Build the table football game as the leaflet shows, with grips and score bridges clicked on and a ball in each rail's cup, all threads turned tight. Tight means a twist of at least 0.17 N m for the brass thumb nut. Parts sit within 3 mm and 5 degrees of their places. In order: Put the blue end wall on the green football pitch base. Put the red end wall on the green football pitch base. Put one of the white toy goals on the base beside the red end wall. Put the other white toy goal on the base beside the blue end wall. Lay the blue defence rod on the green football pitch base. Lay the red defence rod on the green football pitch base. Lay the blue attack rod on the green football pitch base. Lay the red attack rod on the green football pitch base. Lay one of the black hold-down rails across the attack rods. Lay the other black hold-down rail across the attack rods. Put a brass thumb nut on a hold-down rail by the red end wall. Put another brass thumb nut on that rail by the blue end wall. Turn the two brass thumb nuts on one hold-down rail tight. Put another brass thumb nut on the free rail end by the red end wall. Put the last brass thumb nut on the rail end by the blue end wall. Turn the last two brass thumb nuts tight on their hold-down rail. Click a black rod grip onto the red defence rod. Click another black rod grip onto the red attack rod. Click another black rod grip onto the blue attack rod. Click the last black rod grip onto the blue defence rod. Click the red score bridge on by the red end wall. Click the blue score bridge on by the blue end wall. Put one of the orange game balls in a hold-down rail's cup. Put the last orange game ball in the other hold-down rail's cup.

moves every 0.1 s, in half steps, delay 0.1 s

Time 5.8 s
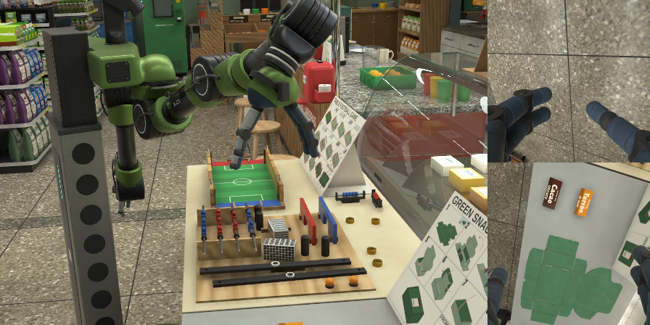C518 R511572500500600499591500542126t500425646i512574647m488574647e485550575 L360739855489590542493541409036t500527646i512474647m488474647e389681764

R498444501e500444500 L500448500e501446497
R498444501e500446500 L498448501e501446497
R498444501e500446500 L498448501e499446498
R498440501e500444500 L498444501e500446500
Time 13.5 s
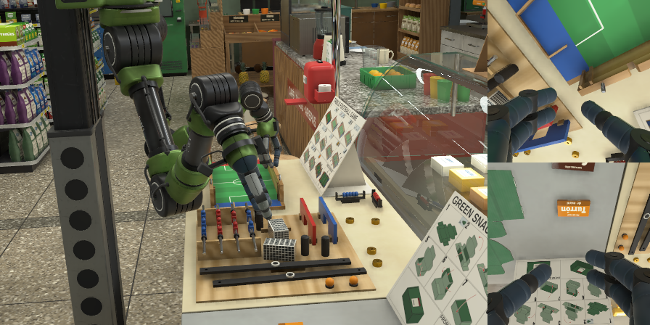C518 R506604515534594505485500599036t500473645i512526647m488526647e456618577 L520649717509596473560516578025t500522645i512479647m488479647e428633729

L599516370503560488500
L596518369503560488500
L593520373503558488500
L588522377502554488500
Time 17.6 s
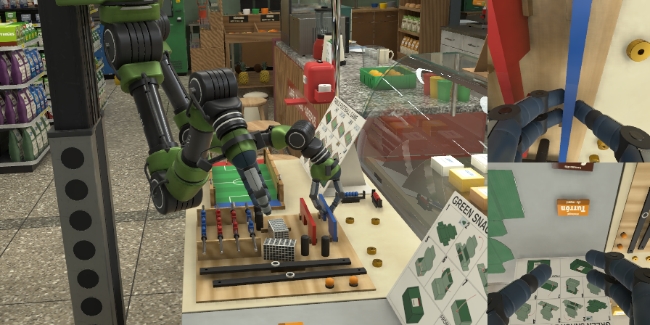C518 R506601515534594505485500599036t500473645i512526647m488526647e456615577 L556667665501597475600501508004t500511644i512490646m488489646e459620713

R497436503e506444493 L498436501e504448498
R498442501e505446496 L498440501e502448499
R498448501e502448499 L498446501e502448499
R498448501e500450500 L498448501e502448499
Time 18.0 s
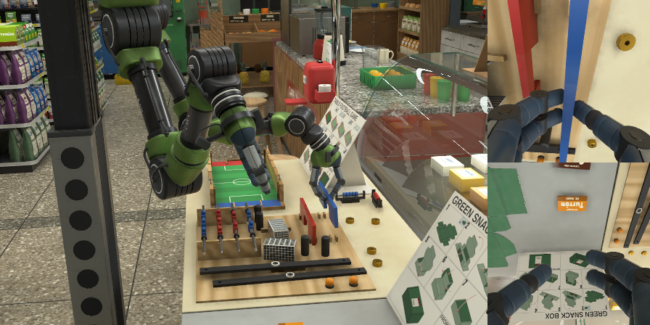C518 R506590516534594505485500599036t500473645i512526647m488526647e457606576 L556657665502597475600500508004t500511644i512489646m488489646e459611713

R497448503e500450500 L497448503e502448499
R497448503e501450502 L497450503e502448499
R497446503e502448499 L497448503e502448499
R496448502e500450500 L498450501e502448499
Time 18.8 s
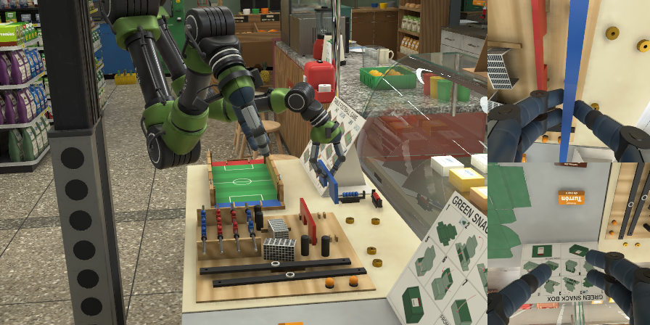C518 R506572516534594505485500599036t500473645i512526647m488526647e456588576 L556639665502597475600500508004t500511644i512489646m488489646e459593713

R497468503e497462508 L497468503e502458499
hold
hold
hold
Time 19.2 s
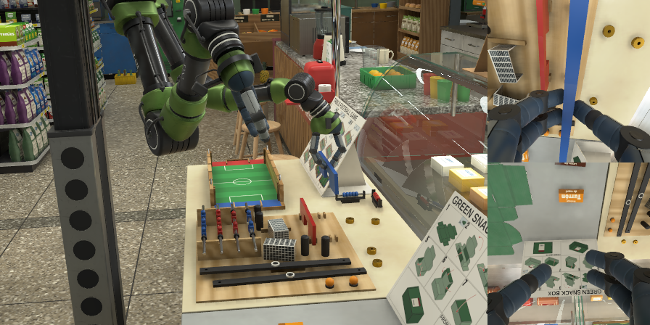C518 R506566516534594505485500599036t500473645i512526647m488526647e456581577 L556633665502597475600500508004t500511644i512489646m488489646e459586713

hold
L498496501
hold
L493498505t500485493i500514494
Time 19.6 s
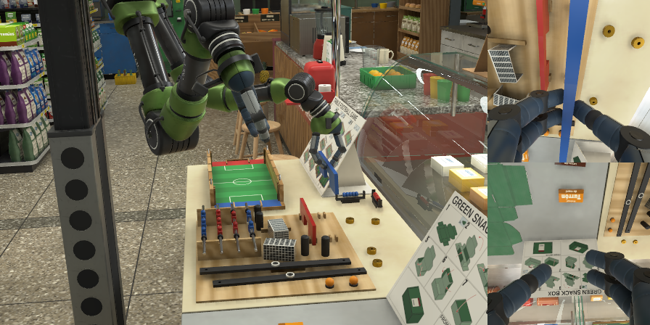C518 R506567516534594505485500599036t500473645i512526647m488526647e456581577 L556633665501597475600500508004t500511644i512489646m488489646e459586713

L481500517498492501500
L462506534498482501500
L437510556498466501500
L417512575498450501500
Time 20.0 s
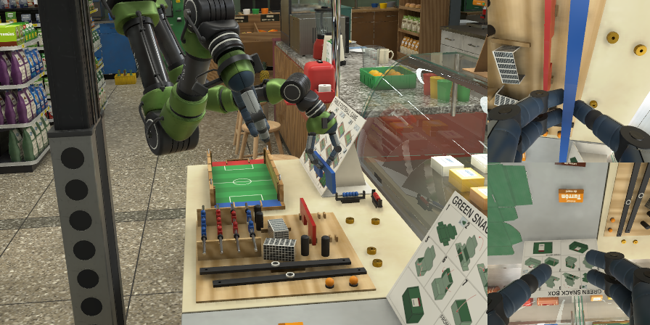C518 R506567516534594505485500599036t500473645i512526647m488526647e456581577 L552634668503597474599501514004t500511644i512490646m488489646e456587715

L398510592498434501500
L387510601498422501500
L379510604498414501500
L378512607497410499500
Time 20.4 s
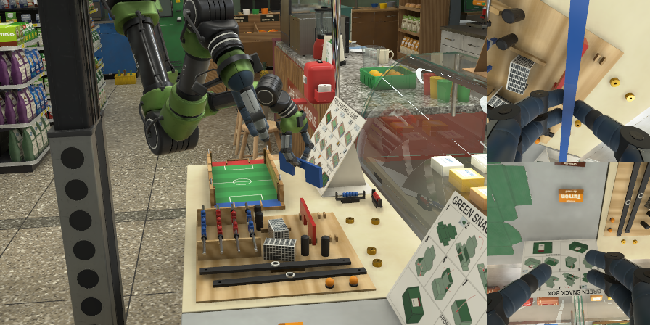C518 R506566516534594505485500599036t500473645i512526647m488526647e456581577 L534636684513596476585502553004t500511644i512490646m488489646e437594723

L378514607497406499500
L379516604497406499500
L384522600498410501500
L392528592498416501500
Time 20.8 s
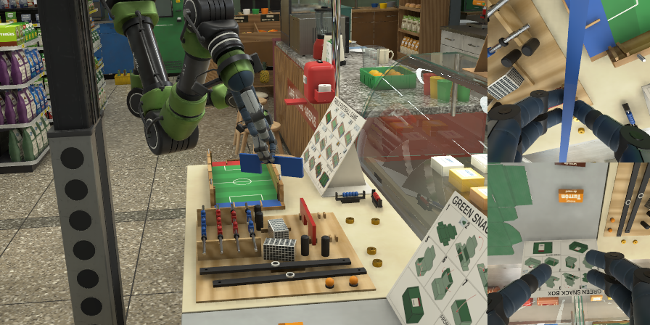C518 R506566516534594505485500599036t500473645i512526647m488526647e456581577 L513638702526595484543503590004t500511644i512490646m488489646e416596732

L408536579500428500500
L427540564500440500500
L449542544500458500500
L468536527500472500500
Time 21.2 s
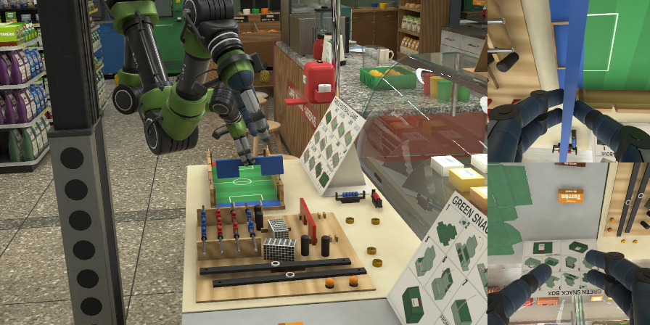C518 R506566516534594505485500599036t500473645i512526647m488526647e456581577 L498645716531595496501504600004t500511644i512490646m488489646e404594739

L482524514
hold
hold
hold
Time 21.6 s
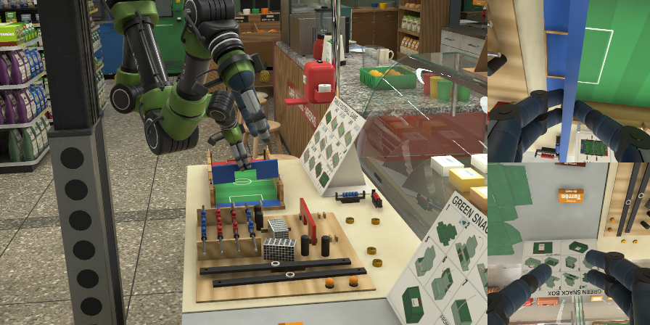C518 R506566516534594505485500599036t500473645i512526647m488526647e456581577 L495649718531595499493504600004t500511644i512490646m488489646e401593740

hold
L499502503498500501500
L500506504496500500500
L500508504
L500510504496502500500
L500510504t500486494m500515493
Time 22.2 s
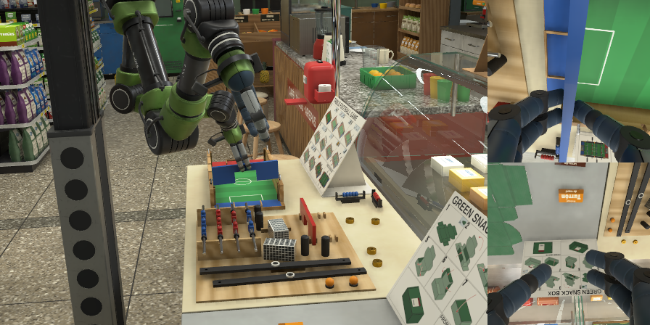C518 R506566516534594505485500599036t500473645i512526647m488526647e456581577 L495650718531595497492506600004t500511644i512490646m488489646e401593739

L497512503
L496512502
L494512501
L496512502499500503500
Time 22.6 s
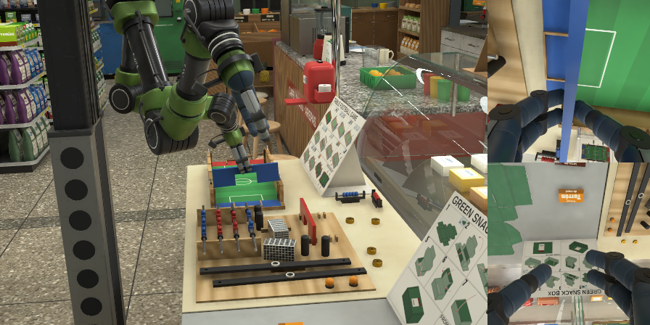C518 R506566516534594505485500599036t500473645i512526647m488526647e456581577 L495652719531595496493507600004t500511645i512490646m488490646e401593739

L499512503500500504500
L502512504499500507500
L503510503499500507500
L501506502
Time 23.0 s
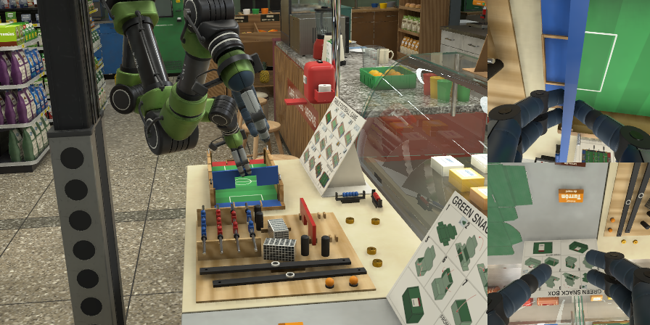C518 R506567516534594505485500599036t500473645i512526647m488526647e456581577 L495655719528596495493507600004t500511645i512490646m488490646e402593738

hold
L498500501501500502500
hold
hold
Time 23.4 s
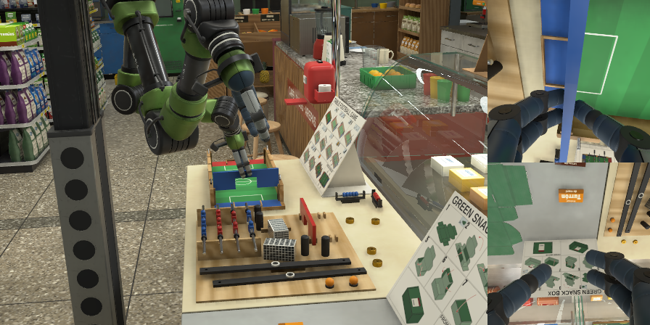C518 R506566516534594505485500599036t500473645i512526647m488526647e456581577 L496656719526596495493507600004t500511645i512490646m488490646e403594738

L499516503
L499534503
L497546503
L498548501
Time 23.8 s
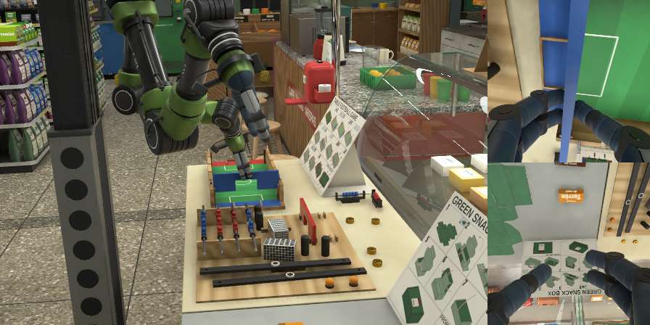C518 R506566516534594505485500599036t500473645i512526647m488526647e456581577 L496658719526597495493507600004t500511645i512490646m488490646e404594737

L498544501
L498538501t500489495i500511495m500511495
L496526502t500496499i500504499m500504499
Lt500501500i500499500m500499500
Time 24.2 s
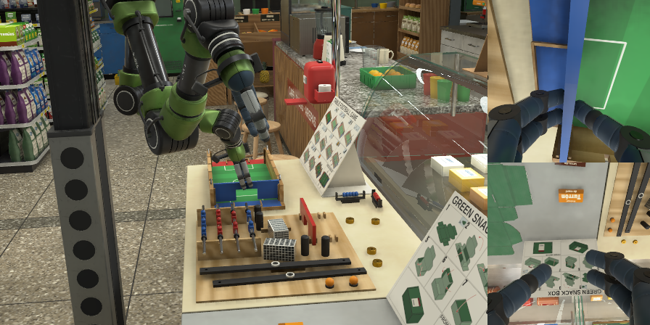C518 R506566516534594505485500599036t500473645i512526647m488526647e456581577 L496667719526597495493507600004t500511645i512490646m488490646e405594737

Lt500502500i500498500m500498500
Lt500503500i500497500m500497500
Lt500504500i500496500m500496500
Lt500506500i500494500m500494500
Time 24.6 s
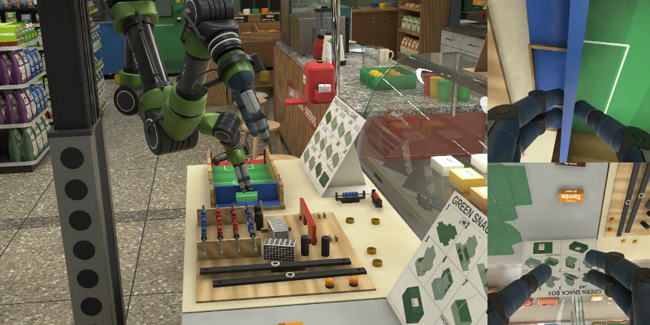C518 R506566516534594505485500599036t500473645i512526647m488526647e456581577 L496668718526597495493507600009t500514645i512487646m488487646e405594737

hold
Li500496500m500496500
hold
hold
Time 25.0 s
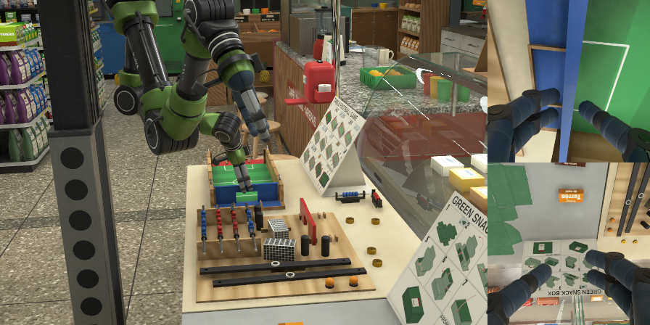C518 R506566516534594505485500599036t500473645i512526647m488526647e456581577 L496668719526597495493507600021t500520645i512481646m488481646e405594737

hold
L496478502
L497456499500506500500
L515436478502526504500
L538430451503550507500t500502500i500498500m500498500
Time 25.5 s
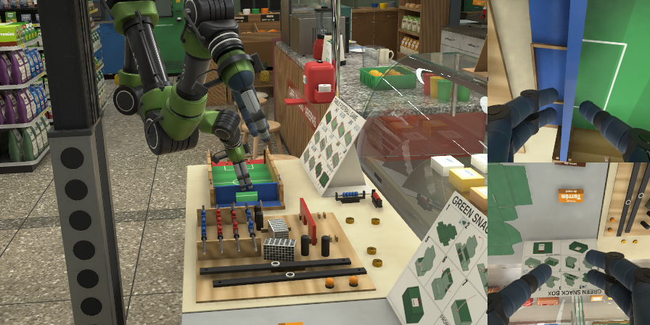C518 R506566516534594505485500599036t500473645i512526647m488526647e456581577 L495665718526597495494507600022t500520645i512481647m488481647e404594737

L564436420507570510500
L584448401507582512500i500499500m500499500
L595464387509590511500
L600476383511592510500
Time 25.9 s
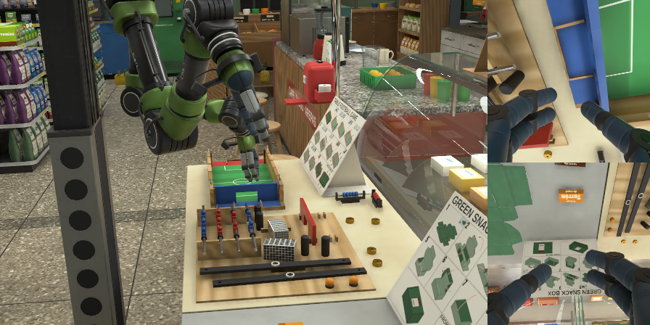C518 R506566516534594505485500599036t500473645i512526647m488526647e456581577 L505654706517598490531504595025t500522645i512479647m488479647e413595734

L599488381512592508500
L599498381512592508500
L594510385513588505500
L587520393512584502500
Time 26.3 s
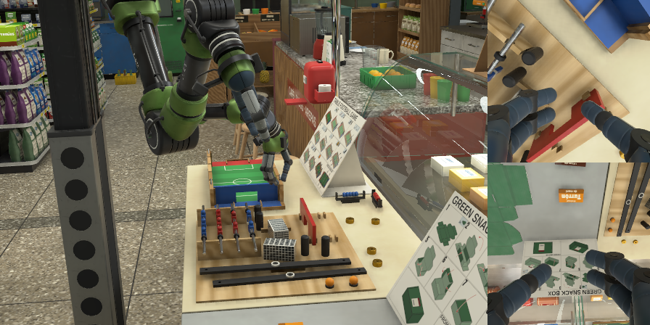C518 R506566516534594505485500599036t500473645i512526647m488526647e456581577 L523651685504600492577502563025t500522645i512479647m488479647e433595723

L573530407509574501500
L560536426508562499500
L540538450506544498500
L522536471502528499500
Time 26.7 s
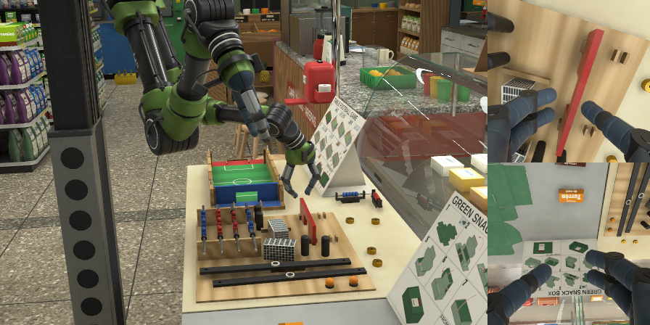C518 R506567515534594505485500599036t500473645i512526647m488526647e456581577 L538656667500600499598501521025t500522645i512479647m488479647e449589712

L508526488499514498500
hold
L498504501499502498500
hold
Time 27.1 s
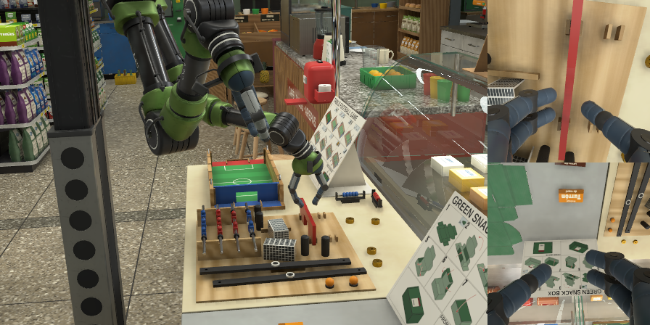C518 R506566516534594505485500599036t500473645i512526647m488526647e456581577 L541661663500600500600500508025t500522645i512479647m488479647e453587709

hold
L498510501
L496524502
L496536502
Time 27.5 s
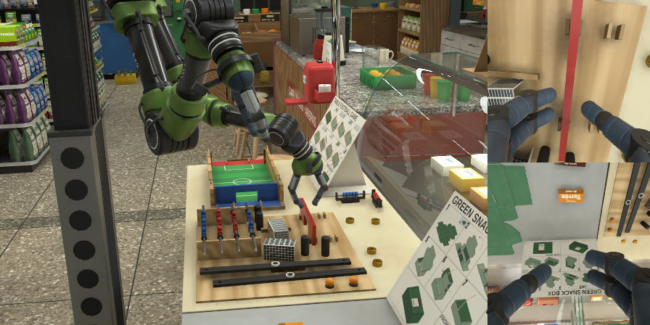C518 R506566516534594505485500599036t500473645i512526647m488526647e456581577 L541662663500600500600500508025t500522645i512479647m488479647e453587709

L496538502t500497500i500504500m500504500
L498534501t500496500i500505500m500505500
L496526502i500505500m500505500
L496514502t500496501i500505500m500505500
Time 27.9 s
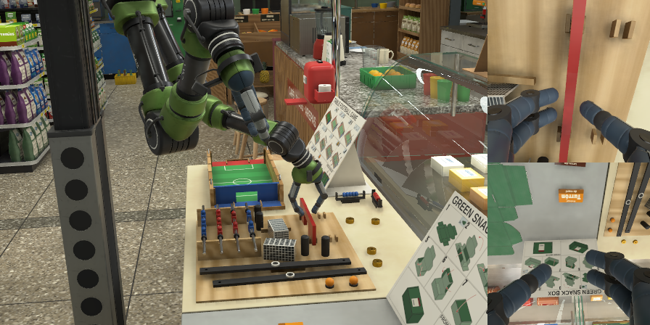C518 R506566516534594505485500599036t500473645i512526647m488526647e456581577 L541668663500600500600500508020t500520645i512482647m488482647e455586707

L496504502498500501500t500496501i500505500m500505500
L498500501t500496500i500505500m500505500
Lt500494500i500505500m500505500
Lt500494500i500505500m500505500
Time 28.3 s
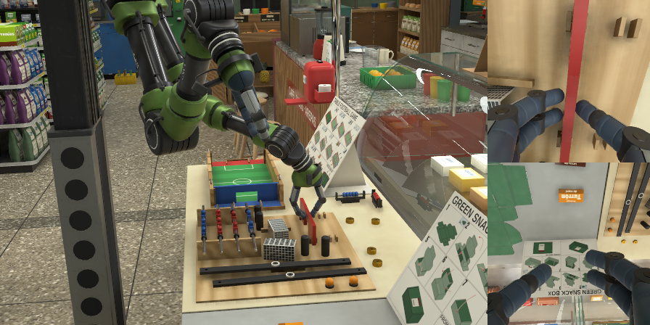C518 R506566516534594505485500599036t500473645i512526647m488526647e456581577 L541670663500600500600500508010t500515646i512487647m488487647e455586707

Lt500499500i500501500m500501500
Lt500494496i500506497m500506497
L499496503t500487493i500511495m500511495
L499478503t500482490i500514493m500514493
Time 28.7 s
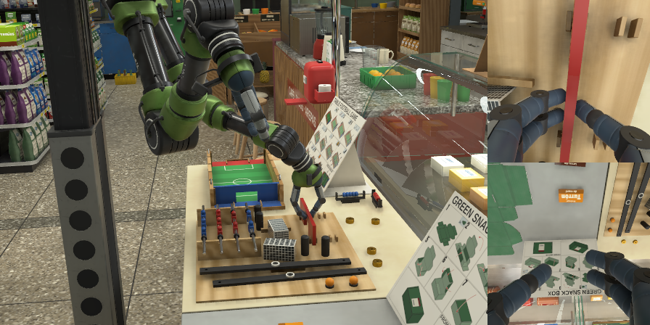C518 R506566516534594505485500599036t500473645i512526647m488526647e456581577 L541671663500600500600500508006t500513645i512490647m488490647e455586707

L496456506500498500500t500483492i500513494m500513494
L489436529500486500500
L477424558500472500500i500513494
L463422592500460500500
